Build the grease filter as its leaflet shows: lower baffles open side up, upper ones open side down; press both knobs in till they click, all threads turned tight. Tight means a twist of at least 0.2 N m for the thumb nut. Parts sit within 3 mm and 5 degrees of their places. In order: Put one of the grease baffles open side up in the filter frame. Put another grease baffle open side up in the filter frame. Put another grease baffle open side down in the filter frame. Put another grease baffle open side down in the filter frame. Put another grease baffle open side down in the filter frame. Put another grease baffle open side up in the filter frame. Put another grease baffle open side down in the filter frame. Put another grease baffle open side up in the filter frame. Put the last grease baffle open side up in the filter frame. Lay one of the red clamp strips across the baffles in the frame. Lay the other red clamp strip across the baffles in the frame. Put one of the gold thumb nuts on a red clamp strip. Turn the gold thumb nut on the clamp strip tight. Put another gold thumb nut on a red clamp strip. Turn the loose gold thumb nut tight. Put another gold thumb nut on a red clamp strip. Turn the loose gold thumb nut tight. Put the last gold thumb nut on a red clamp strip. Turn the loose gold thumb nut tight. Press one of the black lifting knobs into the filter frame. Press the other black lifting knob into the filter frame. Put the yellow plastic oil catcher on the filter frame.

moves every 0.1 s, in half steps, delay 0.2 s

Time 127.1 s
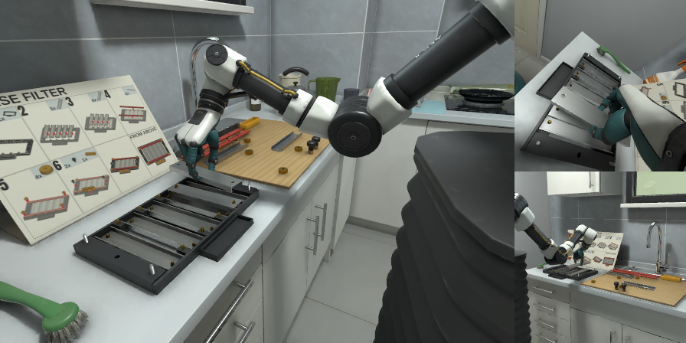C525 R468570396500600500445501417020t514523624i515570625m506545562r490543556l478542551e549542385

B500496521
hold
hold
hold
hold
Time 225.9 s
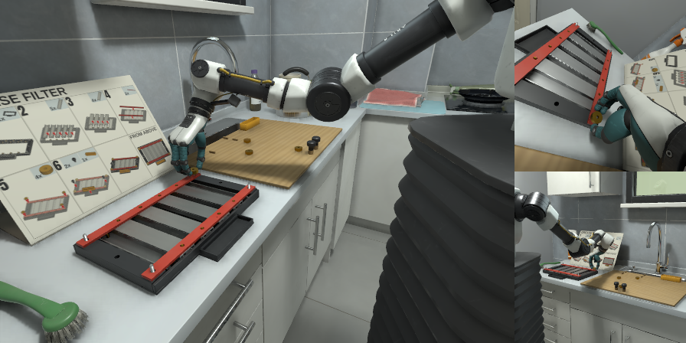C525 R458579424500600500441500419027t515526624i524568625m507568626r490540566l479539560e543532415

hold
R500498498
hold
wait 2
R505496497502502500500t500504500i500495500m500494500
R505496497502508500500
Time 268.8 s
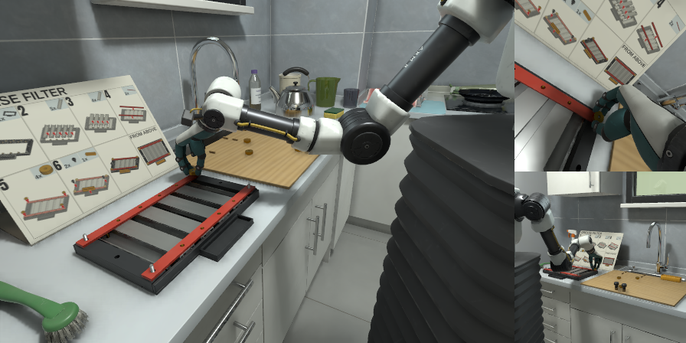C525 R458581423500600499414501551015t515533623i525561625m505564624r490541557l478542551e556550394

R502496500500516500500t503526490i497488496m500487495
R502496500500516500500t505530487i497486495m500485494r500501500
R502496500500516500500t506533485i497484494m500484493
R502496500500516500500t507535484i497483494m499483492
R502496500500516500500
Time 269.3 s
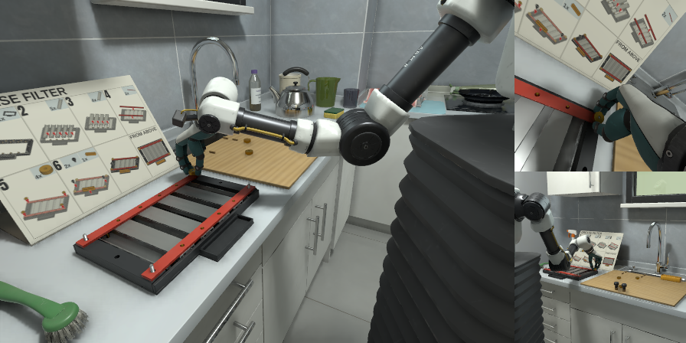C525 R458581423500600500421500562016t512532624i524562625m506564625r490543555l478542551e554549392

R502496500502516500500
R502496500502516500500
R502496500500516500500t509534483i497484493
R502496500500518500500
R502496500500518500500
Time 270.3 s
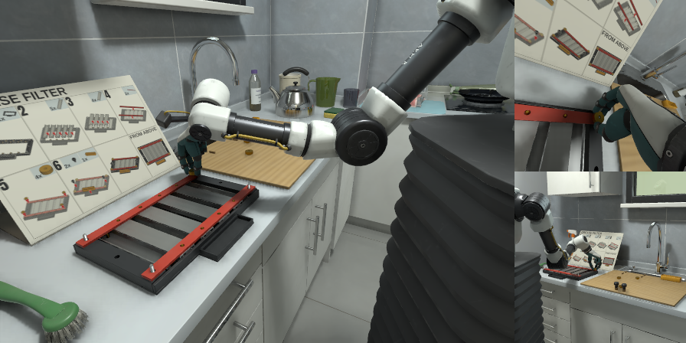C525 R458581423500600500440500580014t510533623i525560624m505564625r490543556l478542551e551547388

R504496501500506500500t514534483
hold
Rt515534483i495484493m501482491
R502496500
Rt508518494i497492497m500491496
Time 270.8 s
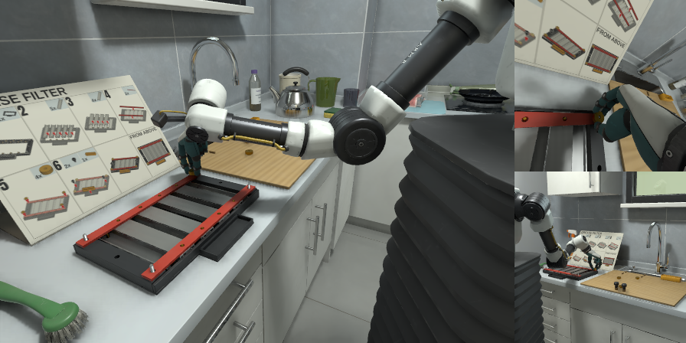C525 R458581423500600500445500584014t510533623i525560624m505564625r490543556l478542551e550547387

Rt500501500i501499500m498499500
Rt500498500i501501500m498502500
Rt500497500i501504500m499504500
Rt502494500i500506500m499505500r500499502l500499501
Rt505494500i499507500m500504500r500496504l501497503
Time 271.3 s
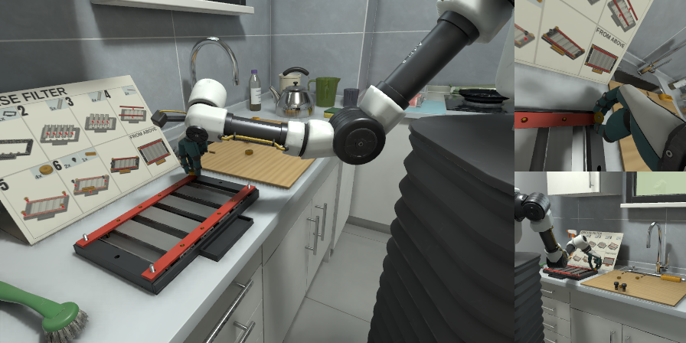C525 R458581423500600500446500584018t509531623i525561625m505565625r490543556l478542551e550547387

Rt505496501i499504501m501500501r500499505l500499504
Rt504499501i499501501r500499503l500499503
Rr500501505l501499506
Ri499499500m501500500
hold
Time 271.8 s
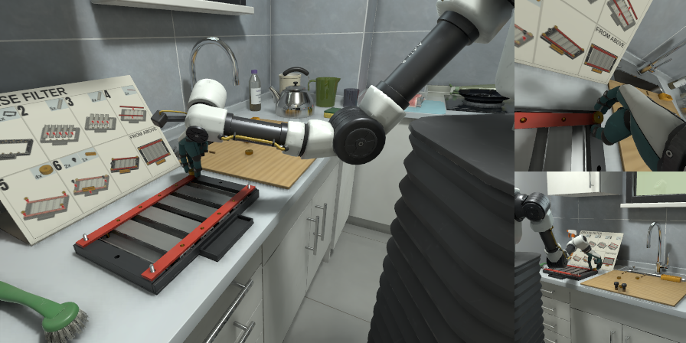C525 R458581423500600500446500584029t514525624i525569625m505569626r490541560l478540554e549547387

Rr500500502
hold
R502492498t500498500i500503500m500502500r500499501
R502472498r500499501
R504450501500498500500
R511442510500488500500
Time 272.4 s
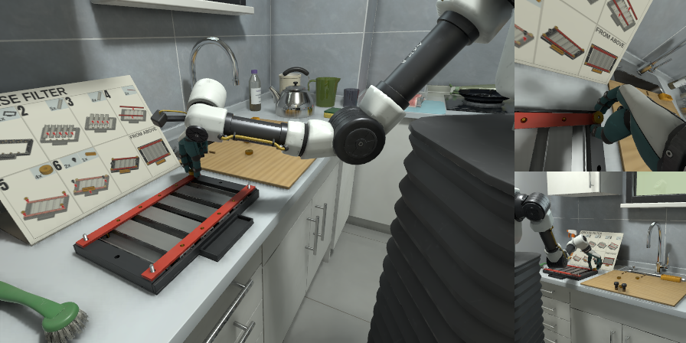C525 R458580423500600500446500584030t514524624i524569625m506569626r490541566l479539559e549547387

R519448521500476500500
R526468530500466500500
R532484535500460500500
R532494535500458500500
R533496537502456500500
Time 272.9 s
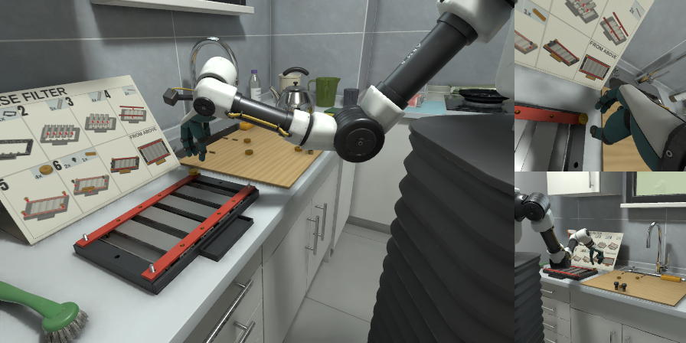C525 R461570428500600499433500574033t514523624i524571625m506570626r490540566l479539559e552547392

R532496535500458500500
R532496535500458500500
R531494537500458500500
R533496537500456500500
R533496537500458500500
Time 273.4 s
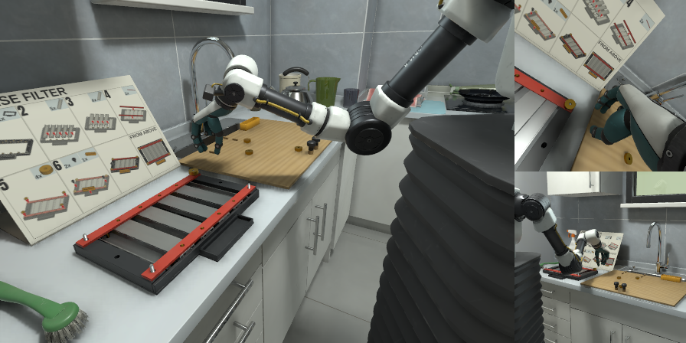C525 R469570437500600500411500546033t514523624i524571625m506570626r490540566l479539559e563550409

R533496537500458500500
R532496535498458500500
R532496535498458500500
R531496537498458500500
R531496537500458502500
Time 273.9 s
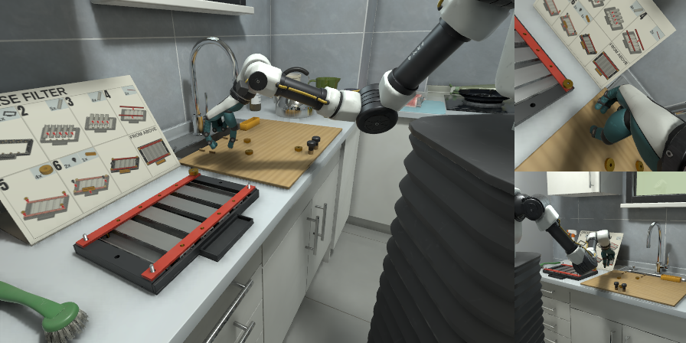C525 R476570446501600500401501512033t514523624i524571625m506570626r490540566l479539559e575544429

R531496537500458502500
R533496537500458500500
R531496537500458500500
R531496537498458500500
R532496535498458500500
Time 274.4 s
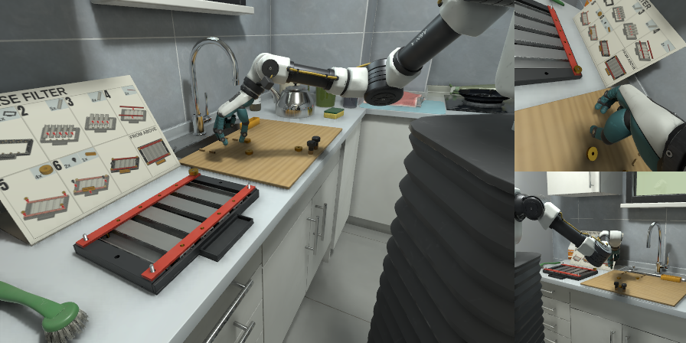C525 R484570455500600501403500477033t514523624i524571625m506570626r490540566l479539559e584531446

R532496535500456500500
R532496535500458500500
R530496532500460500500
R525496528500468500500
R518496519500476500500
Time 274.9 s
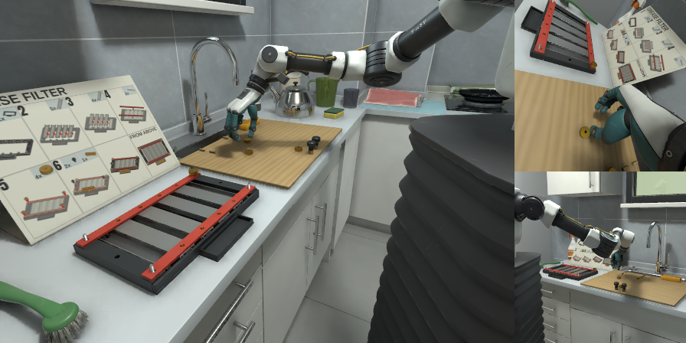C525 R491570464500600500416500445033t514523624i524571625m506570626r490540566l479539559e586520453

R511496510500486500500
hold
hold
hold
hold
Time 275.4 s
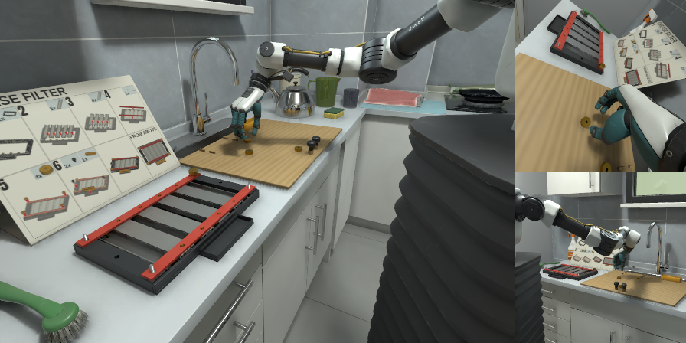C525 R494570467500600500425500434033t514523624i524571625m506570626r490540566l479539559e583518454

R501518496
R501540496
R503556496
R502552498
R502544498
R501532496
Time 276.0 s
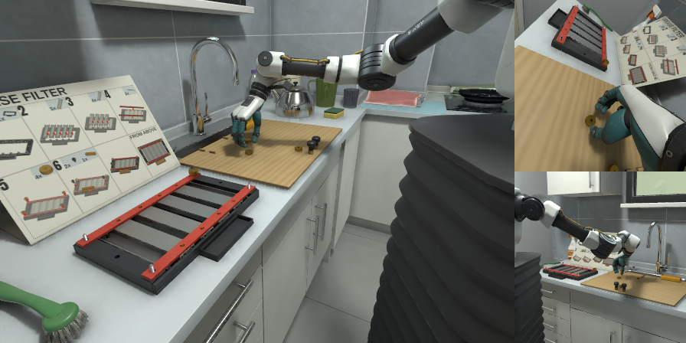C525 R494578467500600500425500434033t514523624i524571625m506570626r490540566l479539559e582522452

R502516498
hold
R502496498
hold
hold
hold
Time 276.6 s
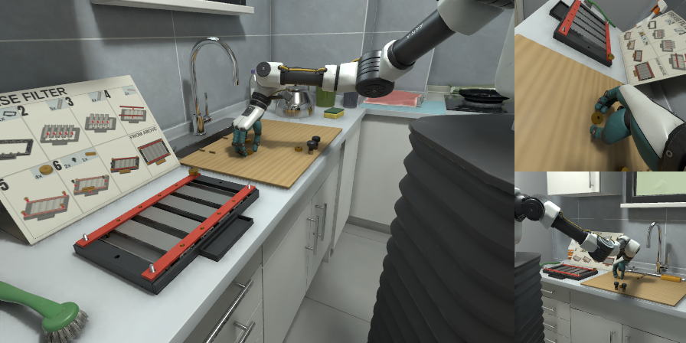C525 R494584467500600500425500434033t514523624i524571625m506570626r490540566l479539559e580526449

Rt501507500i500494500m500493500
Rt501512500i500488500m500488500
Rt500504500i500495500m500497500
Rt500506498i500498499m500498498r500500499
Rt501512496i499497498m500496497r500500497l500500498
Rl501500497
Rt501509498m499494498r500500497
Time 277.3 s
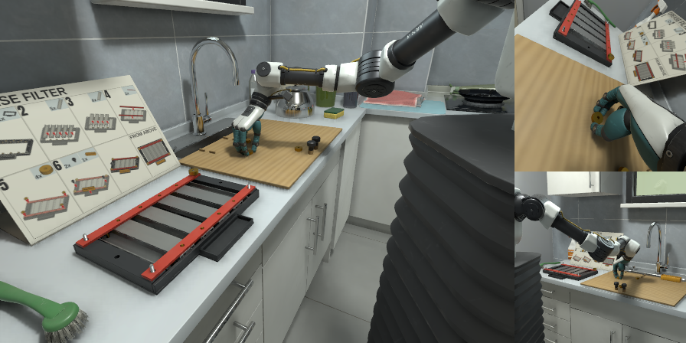C525 R494584467500600500425500434020t515529625i524564625m506565626r490540566l479539559e580526449

Ri499495499r500500497l501501497
Rr500500497
Rt500510497m500494498r500500497l500500498
Rr500500497l500500498
hold
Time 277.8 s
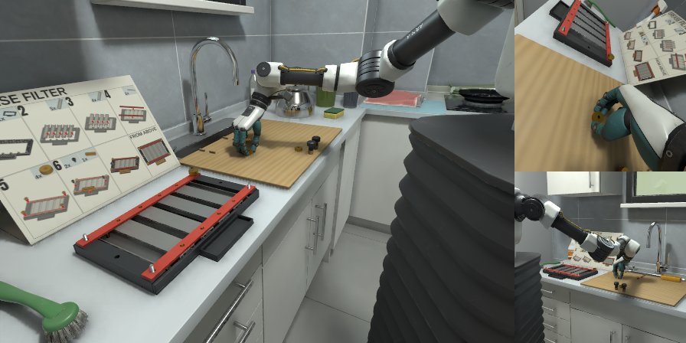C525 R494584467500600500425500434018t515531624i523564625m506564625r490540561l479540555e580526449

hold
Rr500501498l500501498
R502494498
hold
Rr499501499l500501499
hold
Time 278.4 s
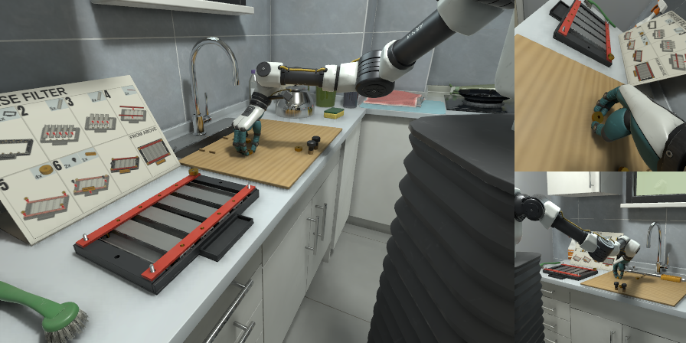C525 R494584467500600500425500434018t515531624i523564625m506564625r490541557l479540551e580526449

hold
R503478496r500502499l500501500
R501458496
R497432494500498500500
R488424484500494500500
R467438461500482500500
R445466442500474500500
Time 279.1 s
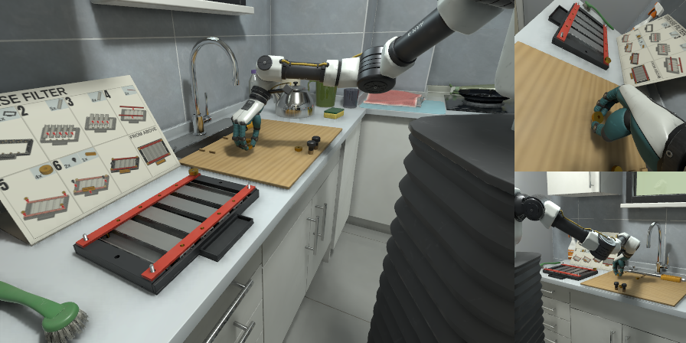C525 R494578467500600500425500434018t515531624i523564625m506564625r490543556l478542551e582523451

R444486438500474500500t500511497i499494498
R456492452500480500500t500510497i499495498
R477496473
R493496489500496500500
hold
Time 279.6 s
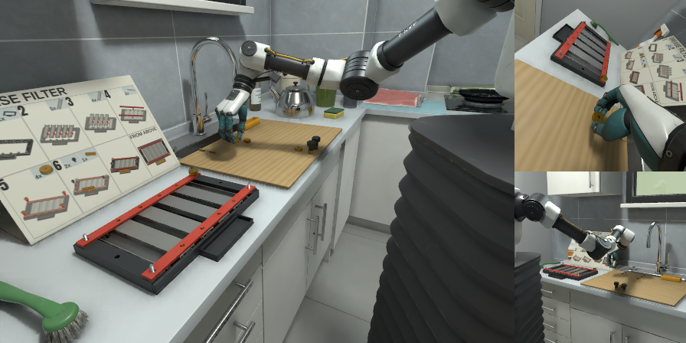C525 R483570457500600500437500422017t515531624i523563625m506564625r490543556l478542551e568526444

hold
hold
B502502503
B507508515
B515517531
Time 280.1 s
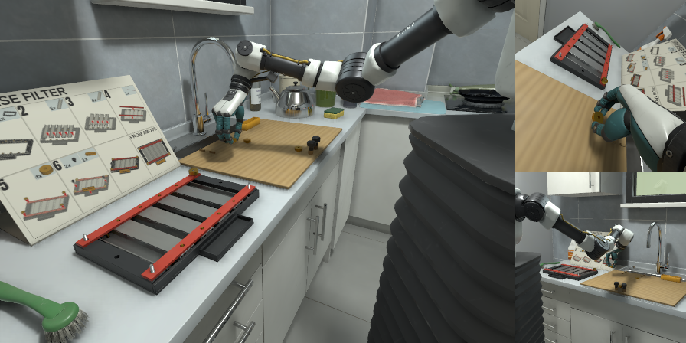C525 R482570455500600500439500421018t515531624i523563625m506564625r490543556l478542551e566527442

B522527546
B528535559
B531539567
B533542572
B533541571
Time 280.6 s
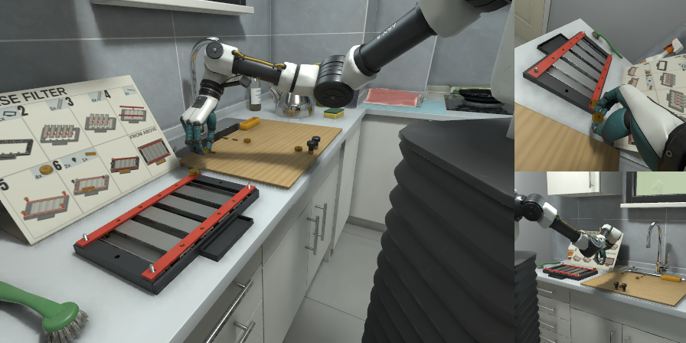C525 R460570430500600500449500414018t515531624i523563625m506564625r490543556l478542551e545527427

R506496503 B531539567
B527534559
B521527547
B514517531
B507508514
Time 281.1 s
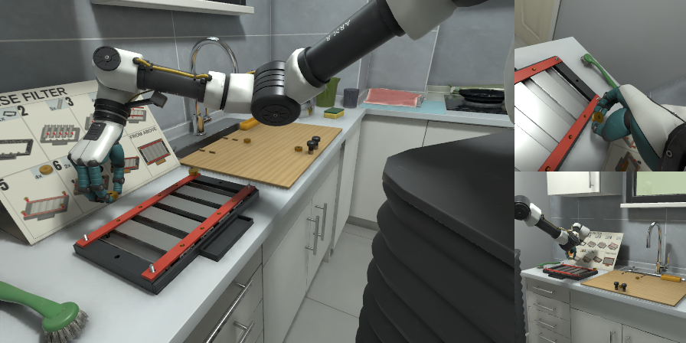C525 R426570370500600500472500404018t515531624i523563625m506564625r490543556l478542551e510527389

hold
hold
hold
hold
hold
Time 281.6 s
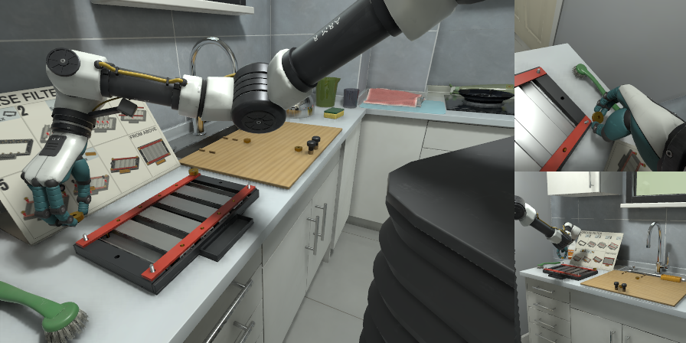C525 R421570357500600500477500403018t515531624i523563625m506564625r490543556l478542551e503527380

hold
hold
hold
R507508505
R511522508
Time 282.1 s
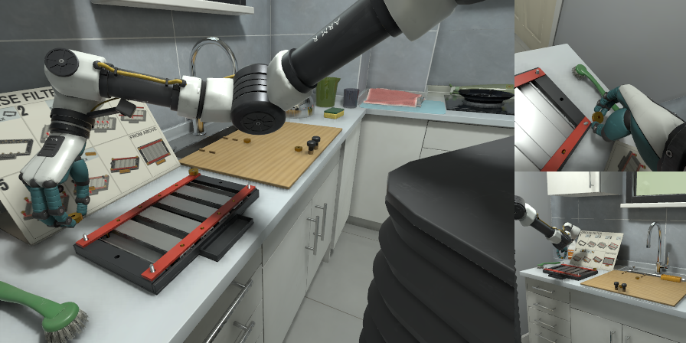C525 R421570356500600500477500403018t515531624i523563625m506564625r490543556l478542551e503527379

R511530508
R508526503
R504514499
hold
hold
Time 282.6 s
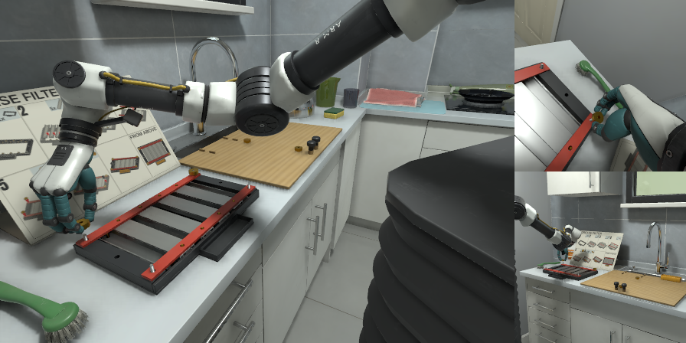C525 R422575358500600500477500403018t515531624i523563625m506564625r490543556l478542551e504528379

hold
R502502500
R502510500
R502514498
R503512496
R502508498
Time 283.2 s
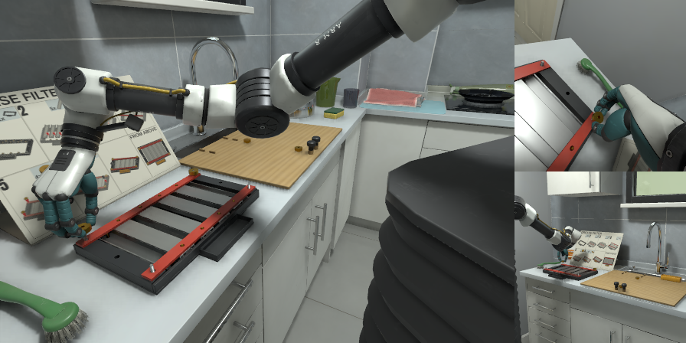C525 R422577358500600500477500403018t515531624i523563625m506564625r490543556l478542551e504529379

Rt500510497i500496499
R504496501500500500500
hold
hold
R500496500500516500500t500513497i499494499m500492498
R498496500500534500500t501514496i499493499m500491497
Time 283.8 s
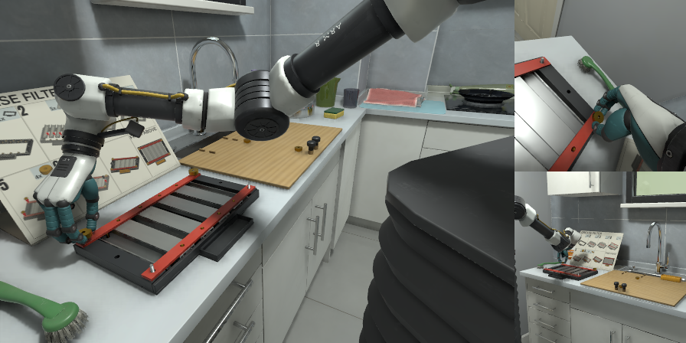C525 R422580357500600500477500403017t514532624i524564625m506564625r490543556l478542551e504529378

R500496500502560500500t500513496i499494498m500492497
R500498500502580500500t501514496i499493498
R500496498500592500500t501515495m500491497
R502496498500594502500
R502496498500592502500
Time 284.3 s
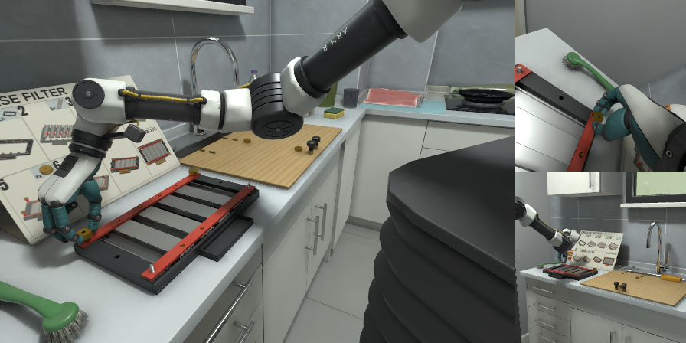C525 R422580357501600501446501416017t514532624i524564625m506564625r490543556l478542551e512531384

R500496498500594502500
R500498498500600500500
R500496498502606500500
R500496498502614500500
R500496500502616500500
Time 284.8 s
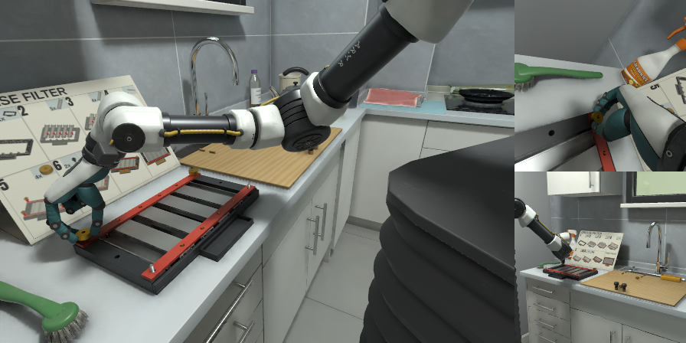C525 R422579357501600499403500477017t514532624i524563625m507563626r490543556l478542551e523540383

R500496500502618500500
R500496500502618500500
R500496500502620498500
R500496500502620498500t502517495m499493497
R500496500502618498500
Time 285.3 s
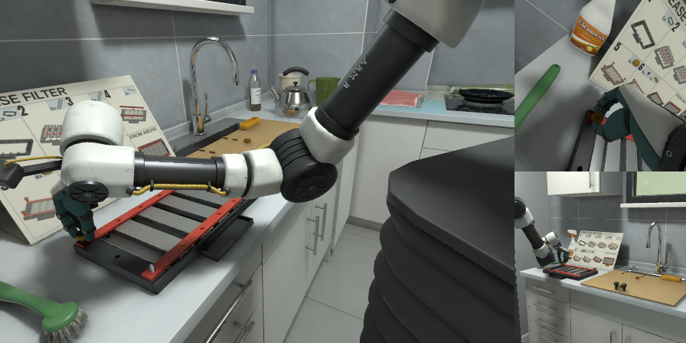C525 R422579357500600499424501565017t514531624i524562625m507563625r490543556l478542551e518550357

R502496500502616498500
R502496500500616498500
R502496500500592498500
R504494501500552500500
Rt504516495m500492497
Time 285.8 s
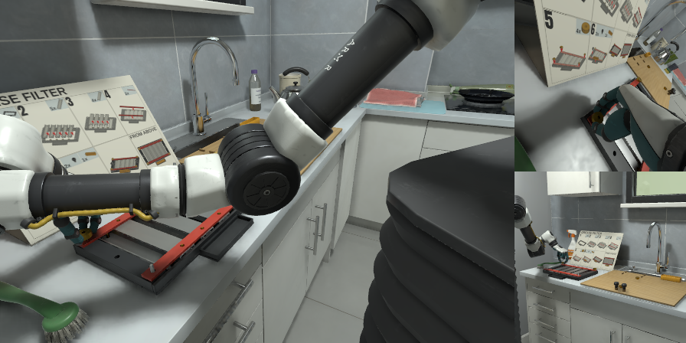C525 R421580357499600500511500599017t514531624i524562625m506563625r490543556l478542551e499539337

Rt504514496i499496499m500493497
Rt503511497i499497499m500494498
R502496500t502509497i499497499m500496498
R502496500500498500500t500503499i500499499m500499499
R502496500500490500500t499499500i500501500m500501500
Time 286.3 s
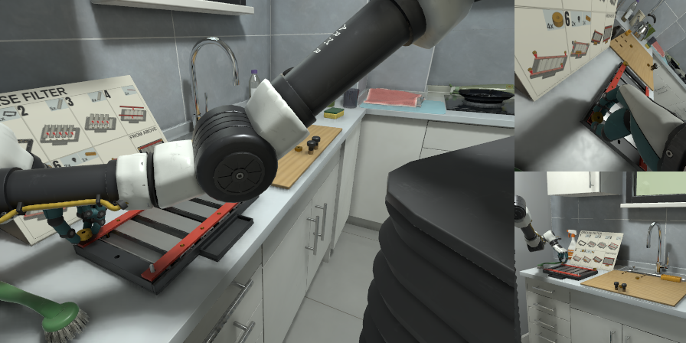C525 R422579357499600500533500594017t515531624i524563625m506563625r490543556l478542551e494534334

R502496498500472500500t499497500i500503500m500503500
R502496498500448500500t500497500i500504500m500504500
R504496499500418500500t500498500i500503500
R504496501500392500500m500502500r500499501l500500501
R504498501500378500500t500499500r500498504l501498503
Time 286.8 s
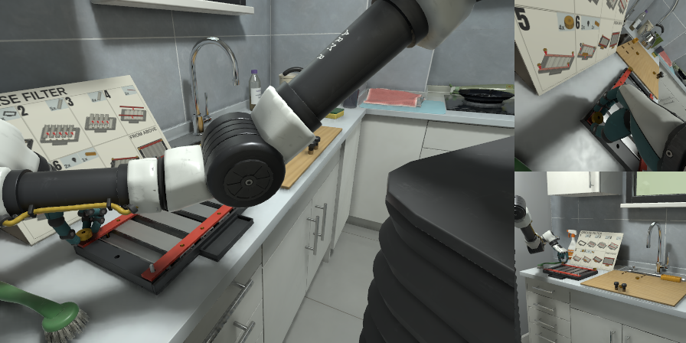C525 R421580357500600500517500599023t515528624i524565625m506566625r490543556l478542551e498538336

R504496501500374502500i500501500r500499503l501497504
R504496501500374502500r500499506l500499503
R502496498500374502500l500499502
R502496498500374500500r500499505l500500502
R502496498498374500500r500499503
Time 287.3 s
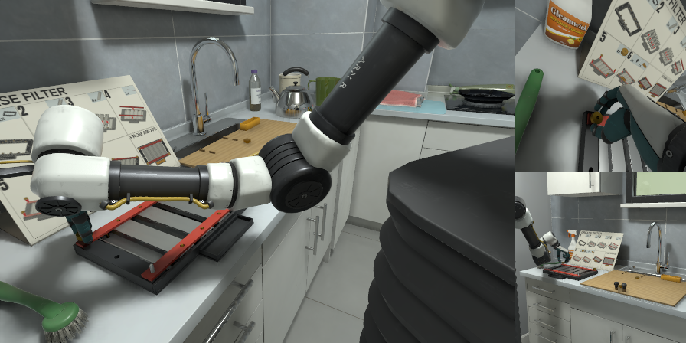C525 R422579357500600500429500571027t514526624i524568625m506568625r490541560l478540554e517550354

R502496498498380500500r500500502l500500502
R500496500496390501500r500500502
R500496500496398501500l500500502
R500496502496402499500
R500496500498406500500
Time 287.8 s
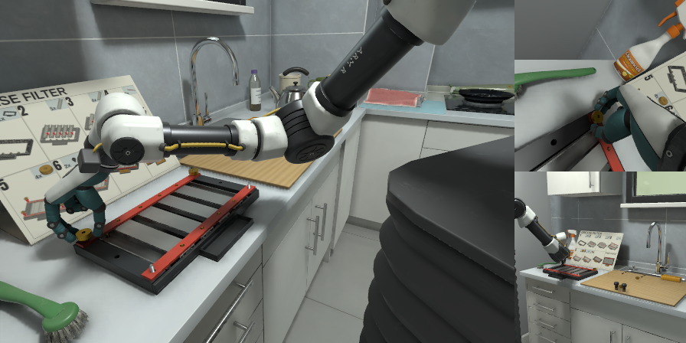C525 R422580357501600501402501479027t514526624i524568625m506568625r490540565l478539557e523541382

R498494500498408500500l501500501
R498494500498406500500
R498494500498408500500
R500494498498412500500
R503496496500416500500
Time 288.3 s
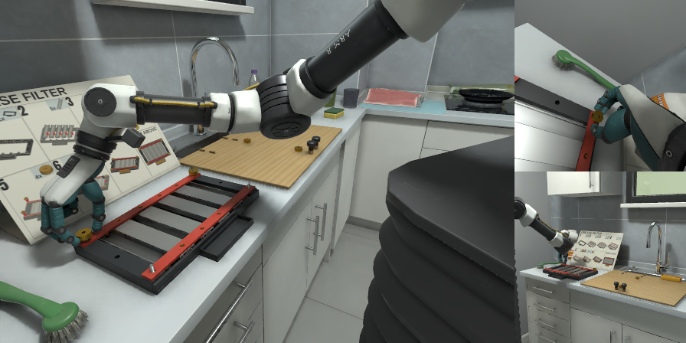C525 R422580358500600501446501416027t514526624i524568625m506568625r490540566l479539559e512531384

R503494496500424500500
R505494497500450500500
R505494497
hold
hold
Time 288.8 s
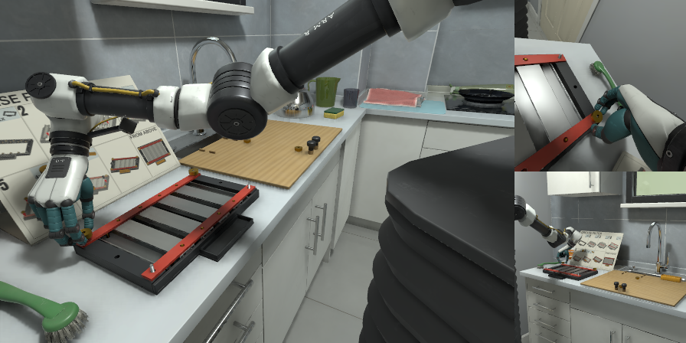C525 R421580357500600499506499400027t514526624i524568625m506568625r490540566l479540559e494524368

hold
hold
hold
R505496497
hold
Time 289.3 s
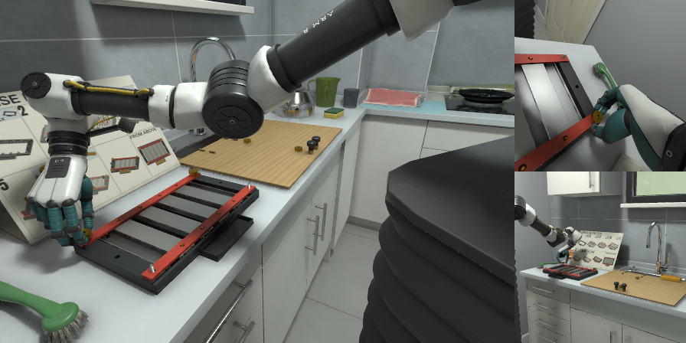C525 R421580357500600500508500400027t514526624i524568625m506568625r490540566l479540559e493524367

hold
hold
R504496499500502500500t501504500i500496500m500495500
R502496498500508500500
R502496500500528500500t500504500m500495500
R504496501500550500500t500499500i500496500m500495500
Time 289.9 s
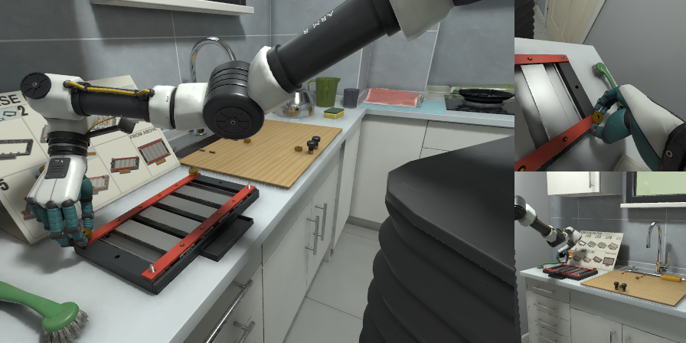C525 R421580357500600500508500400026t515527624i524567625m506567625r490540566l479540559e494524367

R506496501502574500500i500501500m500495500
R506496501500590500500t501501500i499500500m500499500
R506496501500598500500t501509498i499497499m500497498r500500498l500500499
R504496499500598502500t502516496i499493498m500493496r500500497l500500497
R502496498500596502500t502519494i499490497m499489495
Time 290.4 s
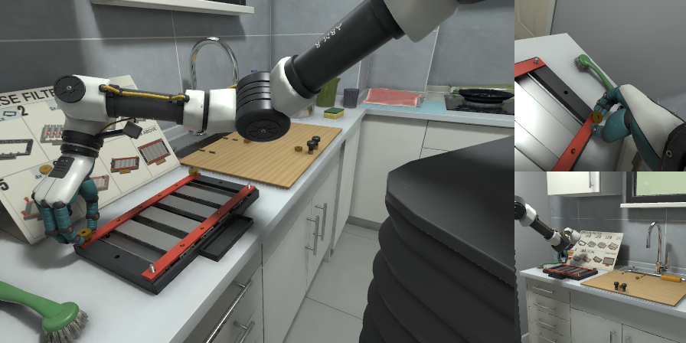C525 R421580357501600501464501407021t515528624i524565625m506562626r490540566l479540559e507530380

R503496496500594502500r500500497
R503496496500594502500t502518494m499489495r500500497l501501498
R503496496500596502500l501501498
R503496496500604502500r500500497l501501498
R503496496502616500500l500500498
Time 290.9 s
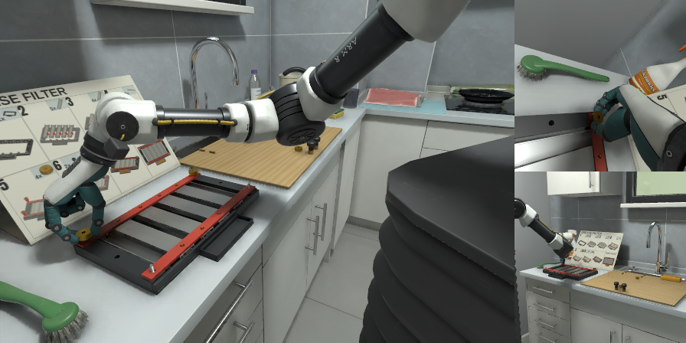C525 R422580357501600500409501459017t515531624i524563625m505563625r490540562l479540556e521537386

R501496496502624500500r500500497l500500498
R501496496502626500500
R500496498502626500500m500490496r500501498l500501498
R500494498502628498500
R500494498502628498500
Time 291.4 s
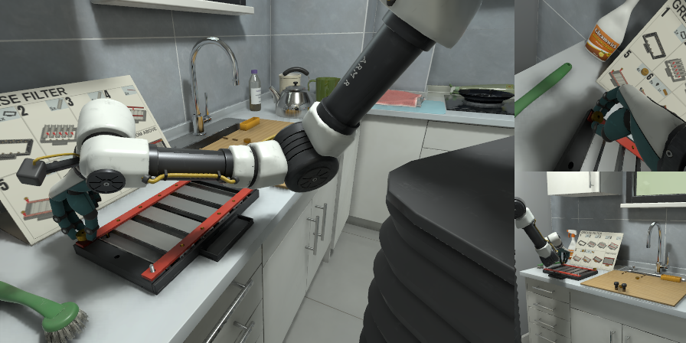C525 R422580357500600498413500549017t515531624i524563625m505562625r490540558l479541553e521550363

R501494496502628498500r499501499
R500494498502624498500
R500494498502618498500
R502494498502582498500r500501499
R502492498500540498500
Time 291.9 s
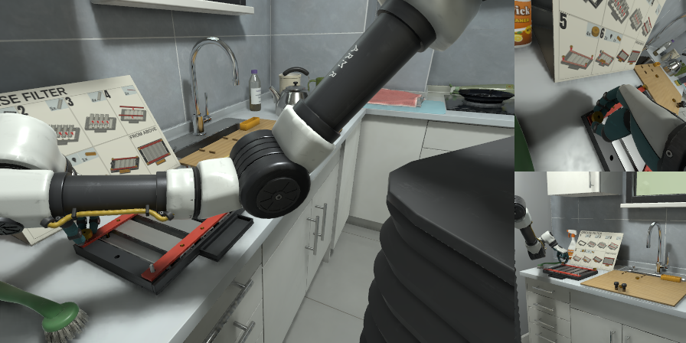C525 R422580357499600499497501600017t515531624i524563625m505562625r490542557l478542551e503543339

hold
R502494498t503516495i498493498m500490496r500501499
Rt502512497i498495499m501492497
Rt501507498i499497499m500495498
R502496498500496500500t500501500i500499500m500499500r500499500
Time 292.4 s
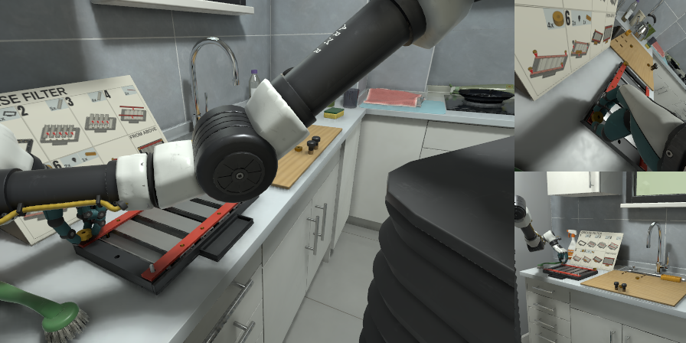C525 R422580357500600500533500594017t514531624i524563625m505563625r490542556l478542551e494534334

R502496498500486500500t500499500i501501500m499501500
R502496498500466500500t500496500i501503500m500503500
R502496498500440500500m500503499
R504498501500408500500
R506498501500388500500i500499500
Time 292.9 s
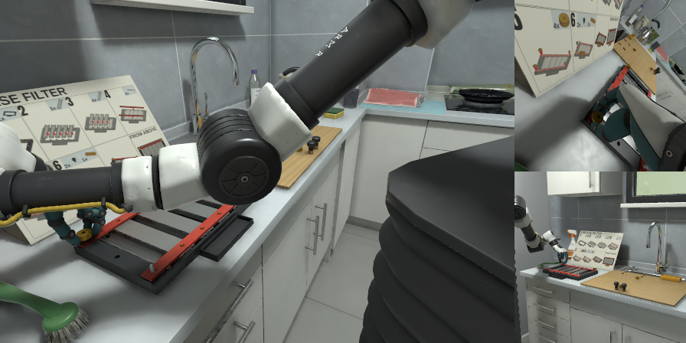C525 R421580357500600500524500597021t515529624i524565625m505565626r490542556l478542551e496536335

R506496501500378500500i500499500m500501500r500500501
R504496501500374502500i499500500r500500503l501498503
R502496500500374502500t500499500i499501500r500499504l500498505
R502496500500372502500i500502500m501501500r500499507l500499504
R502496500500374500500r500499505l500499502
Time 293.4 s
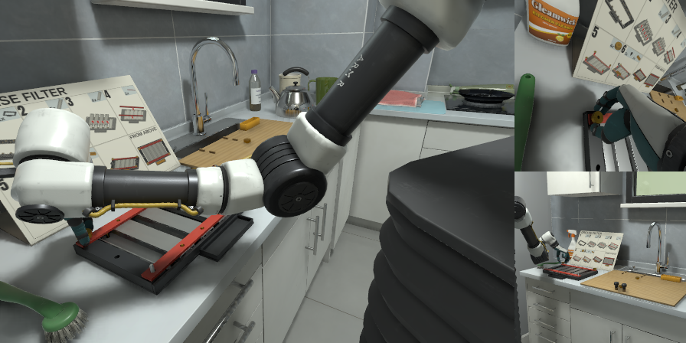C525 R422580357500600500441501580025t515527624i524566625m505567625r490542557l479541552e514550350

R502496500498378500500i500501500r500499504l500500502
R502496498498384500500r500500502
R502496498498392502500r500500502l500500502
R502496500498398500500
R500496502496404499500l501500502
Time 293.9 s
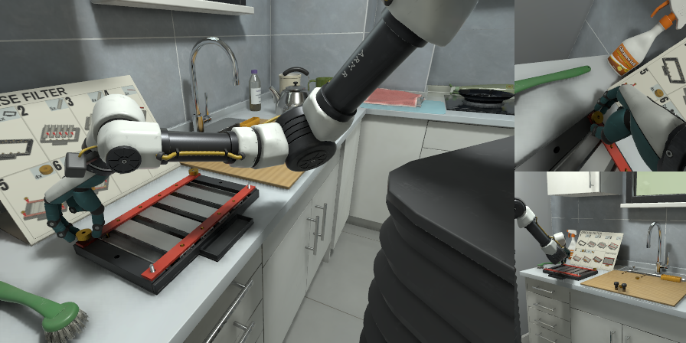C525 R422580357501600501400501491027t515526624i524568625m506568625r490540564l478539557e523543379

R498496502496406497500
R498496502498408500500
R500496500498406500500
R500494500498410500500
R500494498498412500500
